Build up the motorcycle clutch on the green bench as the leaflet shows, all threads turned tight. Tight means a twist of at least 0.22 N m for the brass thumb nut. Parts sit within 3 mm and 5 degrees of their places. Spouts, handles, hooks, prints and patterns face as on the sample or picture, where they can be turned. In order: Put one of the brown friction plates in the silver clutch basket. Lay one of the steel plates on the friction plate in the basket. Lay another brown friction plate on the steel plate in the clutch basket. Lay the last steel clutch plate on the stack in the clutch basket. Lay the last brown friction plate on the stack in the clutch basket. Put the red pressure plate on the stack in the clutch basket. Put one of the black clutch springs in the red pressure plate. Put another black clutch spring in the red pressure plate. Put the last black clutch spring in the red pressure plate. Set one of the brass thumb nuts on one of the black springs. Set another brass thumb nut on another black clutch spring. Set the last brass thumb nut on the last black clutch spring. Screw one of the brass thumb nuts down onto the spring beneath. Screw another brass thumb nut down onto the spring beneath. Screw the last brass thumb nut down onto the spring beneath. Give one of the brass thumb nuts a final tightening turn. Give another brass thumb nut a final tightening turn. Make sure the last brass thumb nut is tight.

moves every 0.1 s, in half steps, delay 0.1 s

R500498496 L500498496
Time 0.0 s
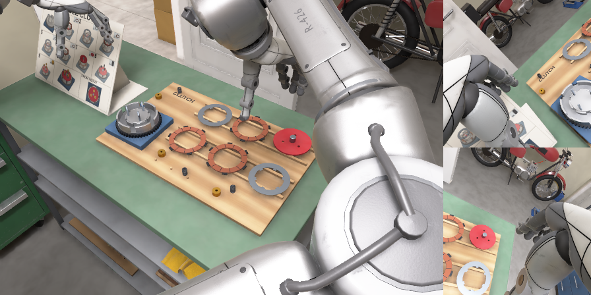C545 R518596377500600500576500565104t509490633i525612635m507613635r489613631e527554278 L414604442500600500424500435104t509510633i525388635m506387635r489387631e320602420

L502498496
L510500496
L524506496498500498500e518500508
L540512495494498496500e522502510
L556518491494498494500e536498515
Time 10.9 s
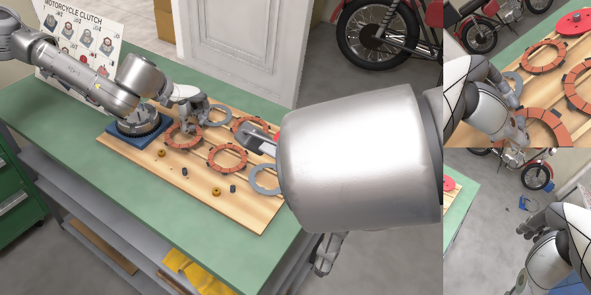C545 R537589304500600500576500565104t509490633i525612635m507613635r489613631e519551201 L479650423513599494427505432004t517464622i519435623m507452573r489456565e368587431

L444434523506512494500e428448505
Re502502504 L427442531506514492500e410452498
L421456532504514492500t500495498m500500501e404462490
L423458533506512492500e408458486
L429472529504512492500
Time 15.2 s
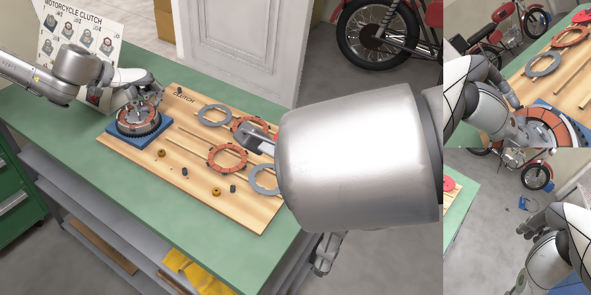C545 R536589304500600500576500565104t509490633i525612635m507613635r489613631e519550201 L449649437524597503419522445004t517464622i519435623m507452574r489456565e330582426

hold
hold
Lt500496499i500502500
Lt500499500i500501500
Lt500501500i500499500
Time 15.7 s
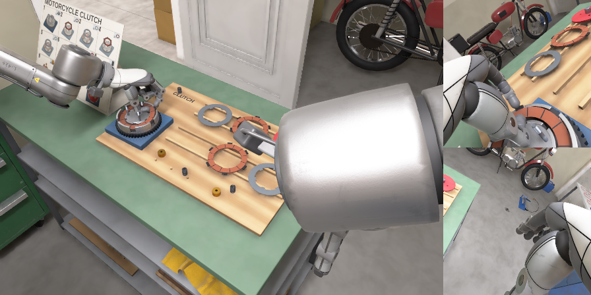C545 R536589304500600500576500565104t509490633i525612635m507613635r489613631e519550201 L449650437524597503419522446004t517464622i518435624m507452574r489456565e330582426

hold
Lt500501500i500499500
Lt500501500i500499500
Lt499504500i499496500m500500501r500500501
Lt499506500i499493500m500500502r500501503
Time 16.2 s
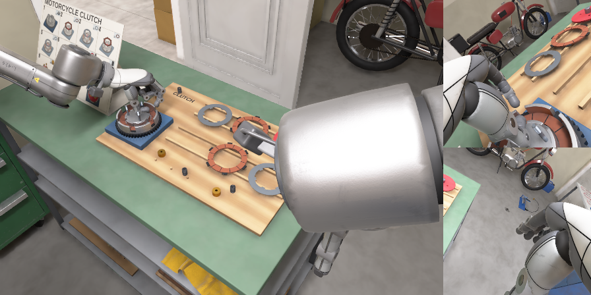C545 R536589304500600500576500565104t509490633i525612635m507613635r489613631e519550201 L449649437524597503419522446006t517465622i519433623m507452574r489456565e330582426

Lt499506500m500500502r500501504
Lm500500502r500501504
Lm500501504r500500503
Lt500502500
L500496500m500500503
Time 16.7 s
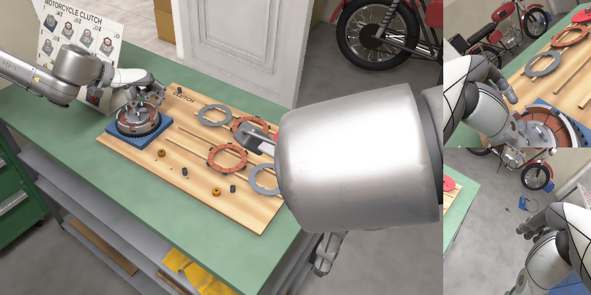C545 R536589304500600500576500565104t509490633i525612635m507613635r489613631e519550201 L449649437524597503419522446015t516471622i518427623m507453578r489457570e330582426

L500482498t500502501
L502464500t500502500i500499500
L514450502500496502500t500501500e516468506
L534448507498490504500e542468513
L568464515496484506500e576492523
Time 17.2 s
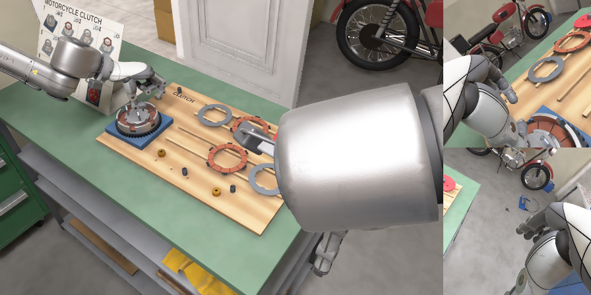C545 R536589304500600500576500565104t509490633i525612635m507613635r489613631e519551201 L451642438524597503420521444018t516473622i518426624m507453580r489456571e334576428

L596488526494482510500
L609506528494480510500
L609514528494478510500
L602516526494478508500
L592516522494482506500e614522494
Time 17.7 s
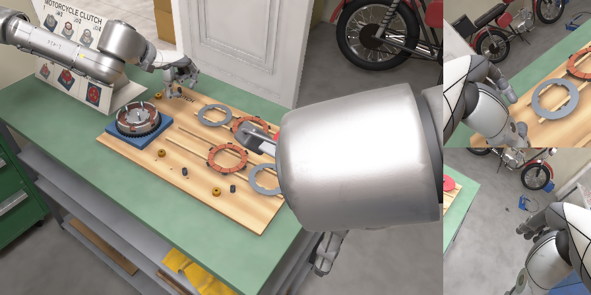C545 R537589304500600500576500565104t509490633i525612635m507613635r489613631e519550201 L477641444515599499430510429018t516473622i518426624m507453580r489456571e365581432

Re502502504 L580518520496484506500e604516488
L568522517498486504500e590520486
L552528515498486504500e570524483
L538530511498490502500e554524485
L518534506498494500500e534522491
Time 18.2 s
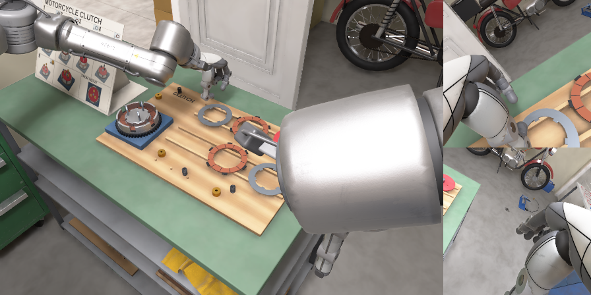C545 R537589304500600500576500565104t509490633i525612635m507613635r489613631e518550200 L496647449510599496440503420018t516473622i518426624m507453580r489456571e387586428

L502530502e512524494
L498514502e504516496
hold
hold
hold
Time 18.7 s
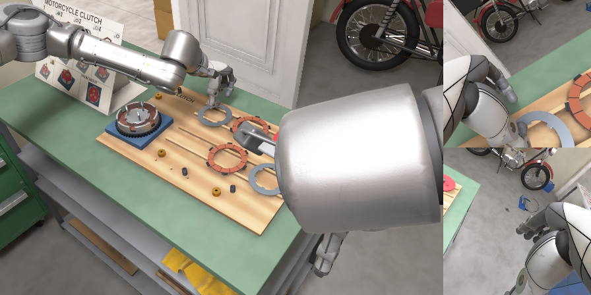C545 R536589304500600500576500565104t509490633i525612635m507613635r489613631e518550200 L497653450510599496441502419018t516473622i518426624m507453580r489456571e388588428

L498510498
L496520498
L496526498
L498526500
L498522500502500500500
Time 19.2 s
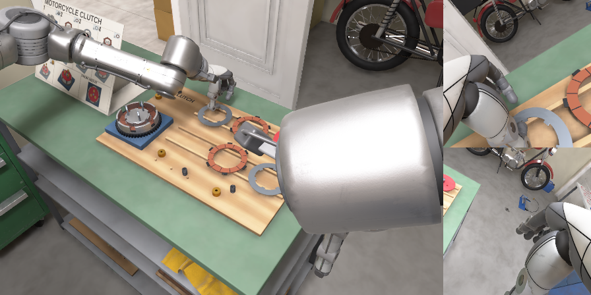C545 R537589304500600500576500565104t509490633i525612635m507613635r489613631e518550200 L497657449510599496441502419018t516473622i518426624m507453580r489456571e388592427

L498514498
L496506496
L494500496
hold
hold
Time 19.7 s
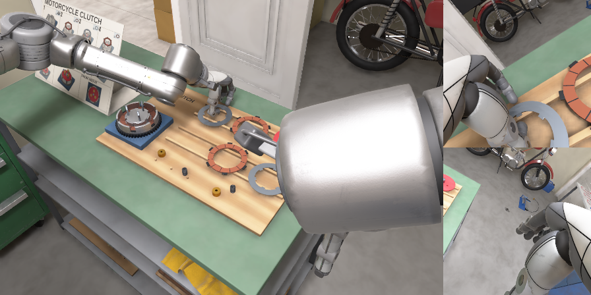C545 R537589304500600500576500565104t509490633i525612635m507613635r489613631e518550200 L497660449510599497441503419018t516473622i518426624m507453580r489456571e388593427

Lt500498500i500502500
Lt501495500i501505500
hold
Lt501495500i501505500
Lt501496500i500505500
Lt501496500i500505500
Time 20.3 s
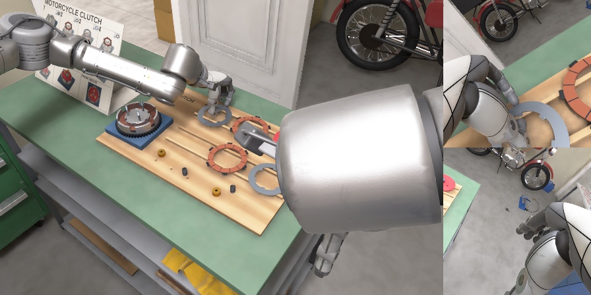C545 R537589304500600500576500565104t509490633i525612635m507613635r489613631e518550200 L497660449510599497441503419010t517468622i519431624m507453580r489456571e388593427

Lt501496500i500505500
Lt501496500i501505500
Lt500499500i500501499
Lt500496499i500504498m500500499r500500499
Li500504497m500500497r500500497
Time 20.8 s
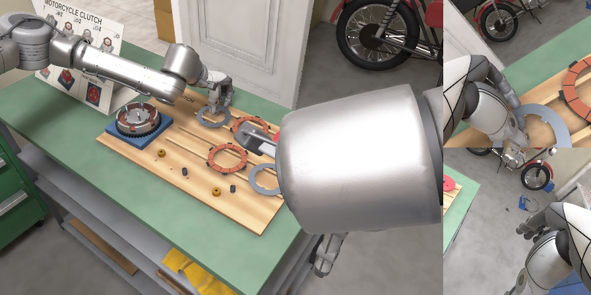C545 R537589304500600500576500565104t509490633i525612635m507613635r489613631e518550200 L497660449510599497441503419004t517464622i519435624m507453580r489456571e388593427

Lt501495498i501505498
Lt500495499m500500497r500500497
Lm500500497r500499498
Lt500496499r500499498
L498500500t500496499
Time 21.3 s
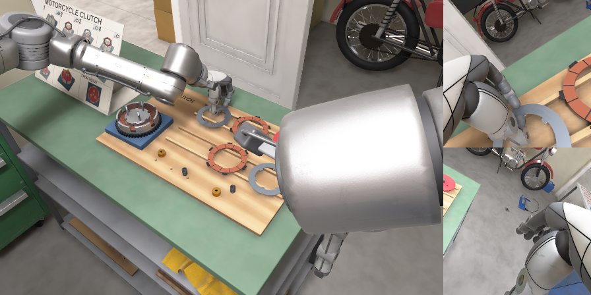C545 R537589304500600500576500565104t509490633i525612635m507613635r489613631e518550200 L497660449510599497441503419003t517463622i519436623m507453575r489456567e388593427

L498490500
L498476500
L496458498500502498500
L488444496502504498500e486466508
L468436489504510498500e460458513
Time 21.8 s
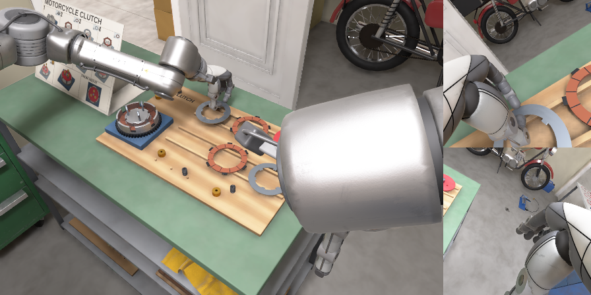C545 R537589304500600500576500565104t509490633i525612635m507613635r489613631e518550200 L496652449511599497440504420003t517463622i519437623m507453575r489455566e386589428

L444434485504516496500e432460517
L418444478504522494500e402466516
Re504506506 L398454474504524494500e386464512
L395466472504522494500e384468504
L401470472504522494500e388468496
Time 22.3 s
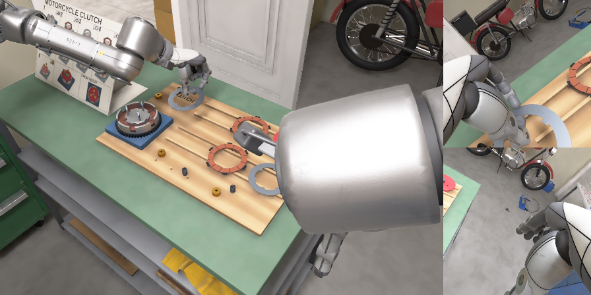C545 R536589304500600500576500566104t509490633i525612635m507613635r489613631e518551200 L475639443516599500427512433003t517463622i519437623m507453575r489455566e359579432

L408472474504520496500
L416478476502518496500
L426482481502516496500t500495498i500503500m500500499
L434488483502514496500
L444496485500512496500
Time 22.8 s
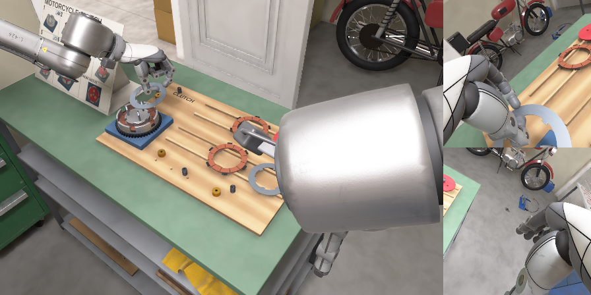C545 R536589304500600500576500565104t509490633i525612635m507613635r489613631e518550201 L454633437520598502418518446002t517463622i519437624m507453574r489455566e335571428

L456504487500510498500t501494498i501504499
L474514492500506500500
L490518498500504500500
L498514498498502500500
hold
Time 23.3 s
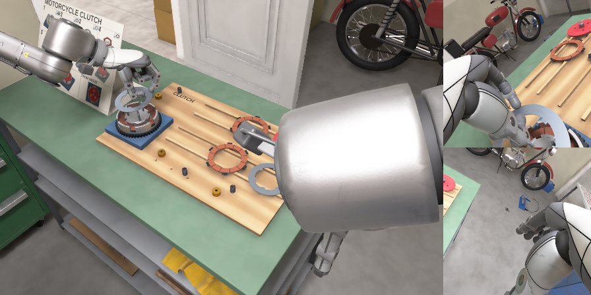C545 R537589304500600500576500565104t509490633i525612635m507613635r489613631e518550201 L448636436522598501415519450002t517463622i519437624m507453574r489455566e328571425

hold
hold
L496508502500494498500
L492518504502488498500
L494526502502488498500
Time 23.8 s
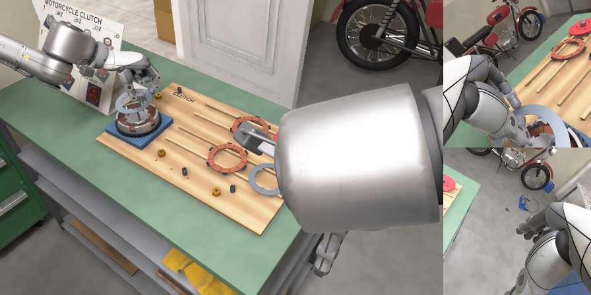C545 R536589304500600500576500565104t509490633i525612635m507613635r489613631e518550201 L447639436522597502418520447002t517463622i519436624m507453574r489455566e328573426

L498528500500492498500
L498528500500496498500
L498522498
L498512498i500505498
hold
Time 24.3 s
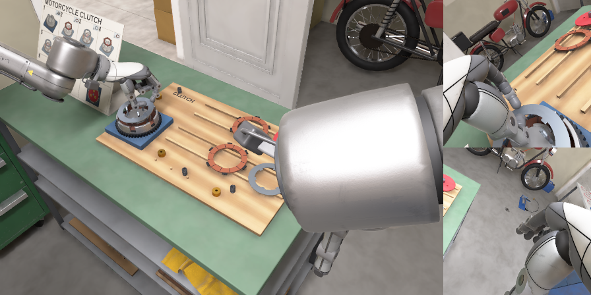C545 R536589304500600500576500565104t509490633i525612635m507613635r489613631e518550201 L447645437524597503420521444002t517463622i519436624m507453574r489455566e329579426

hold
hold
hold
L500500498502504498500
L500502498506508498500
L500504498
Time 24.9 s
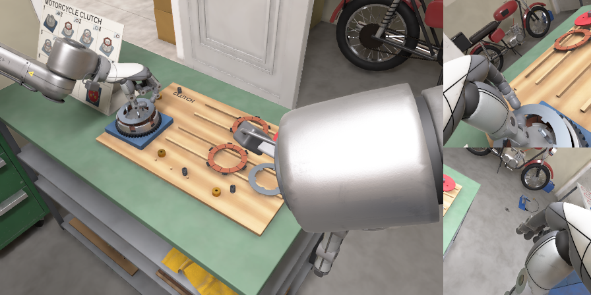C545 R536589304500600500576500565104t509490633i525612635m507613635r489613631e518550201 L447645437524597504419522445002t517463622i519437624m507453574r489455566e328579426

L500506498
L500506498
L498504498e504502502
L498504498500502500500e504500502
L498504498e504502502
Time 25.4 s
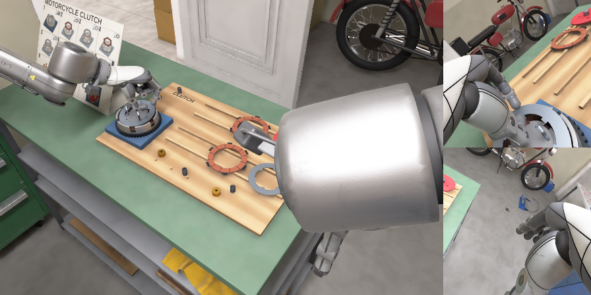C545 R536589304500600500576500565104t509490633i525612635m507613635r489613631e518551201 L447647437524597505418523447002t517463622i519437624m507453574r489455566e329580426

L498504498e504504502
L498504498e506504504
L500506500
L500504500
hold
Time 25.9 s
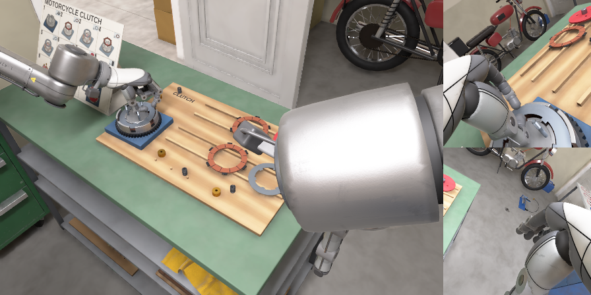C545 R536589304500600500576500565104t509490633i525612635m507613635r489613631e518550201 L447649436524597504418523448002t517463622i519437624m507453574r489455566e329581426

hold
L498500500t501496499i501504498
Lt500499500i500501500
Lt500501500i500499500
hold
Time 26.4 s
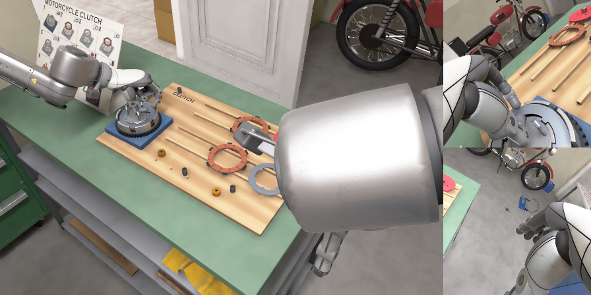C545 R536589304500600500576500565104t509490633i525612635m507613635r489613631e518550201 L447650437524597504418523448002t517463622i519436625m507453574r489455566e329581426

Lt500502500i500498500
hold
Lt499504500i499497500
Lt499508500i499493500m500500502r500500502
Lt498511499i499492499r500501503
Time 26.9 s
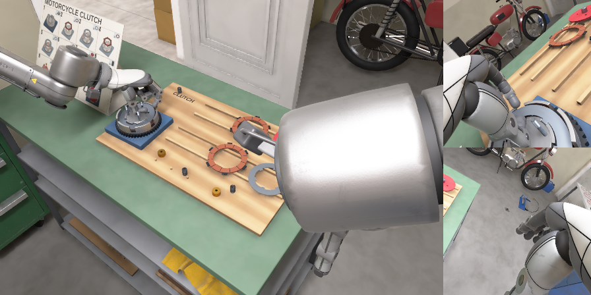C545 R536589304500600500576500565104t509490633i525612635m507613635r489613631e518550201 L447650437524597504418523448008t517467622i518432624m507453574r489455566e329581426

L498498498t498510500m500499504r500501504
Lt499508500i500498499m500500504r500501503
Lm500500504r500500502
hold
Lr500500501
Lt500501501
hold
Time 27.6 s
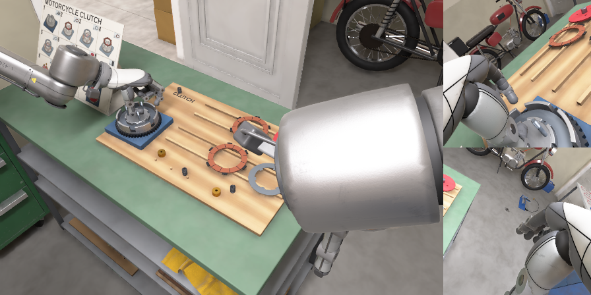C545 R536589304500600500576500565104t509490633i525612635m507613635r489613631e518550201 L447649436524597504418523448019t516475621i518427623m507453580r489457571e329581426

Lt500500502
L500498498
L500484498t500499501
L500468498t499503501i499497500
L508452494500500500500t499503500i499495500
L524446484498502502500t500502499
L553458473496502504500t500500499
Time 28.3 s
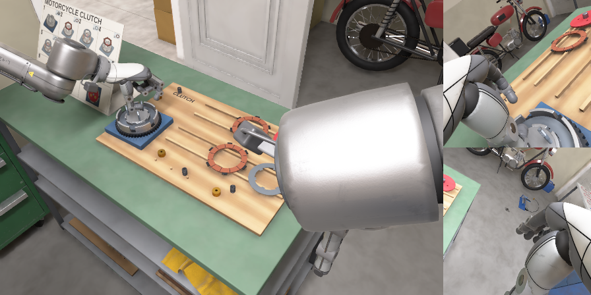C545 R536589304500600500576500565104t509490633i525612635m507613635r489613631e518550201 L449642436524597504418523448023t515477623i517423623m507453580r489457571e330576426

L577478459494504506500
Re502500504 L595496450494504508500e606516526
L603506444496504508500e620524520
L605510442496504506500e626526514
L603512444494504506500e624520504
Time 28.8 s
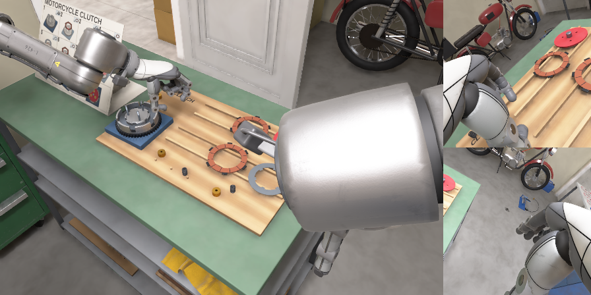C545 R537589304500600500576500565104t509490633i525612635m507613635r489613631e518551201 L472639423518598498415514450023t515477622i517422623m507453580r489457571e358580432

L599510446494504506500
L591510450496504506500
L583512456496504504500
L575510459496504502500
L565514465498504504500
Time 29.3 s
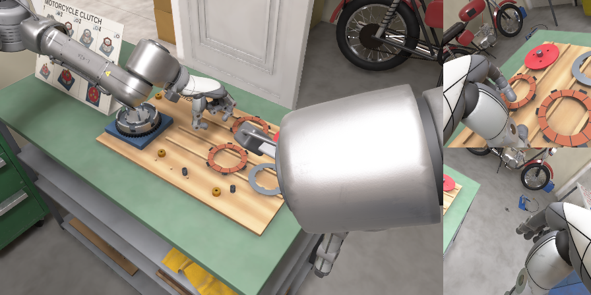C545 R537589304500600500576500565104t509490633i525612635m507613635r489613631e518550201 L497643410512599492412507453023t515477622i517422623m507453580r489457571e386585429

L555516471498502504500e566508479
L540522479498502502500e548510483
L528526485
L512528492
L502524498
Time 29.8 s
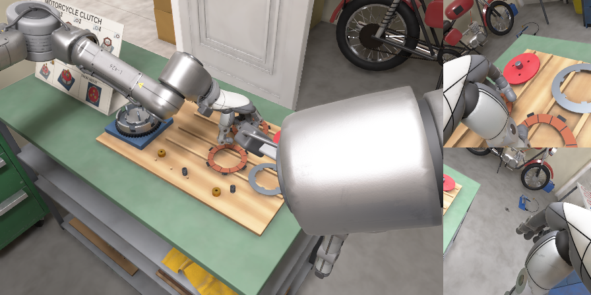C545 R537589304500600500576500565104t509490633i525612635m507613635r489613631e518551201 L510649403508599490411503455023t515477622i517422623m507453580r489457571e398588424

L496514500498500500500
L496504500
hold
hold
L498510502
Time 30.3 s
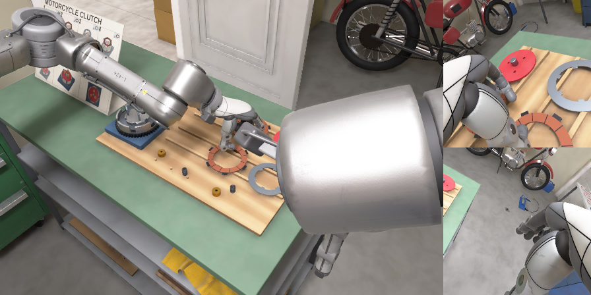C545 R537589304500600500576500565104t509490633i525612635m507613635r489613631e518551201 L509652403508599489411502454023t515477622i517422623m507453580r489457571e398590424

L496522502
L496528502502500498500
L498526500
L498522500
L496514500
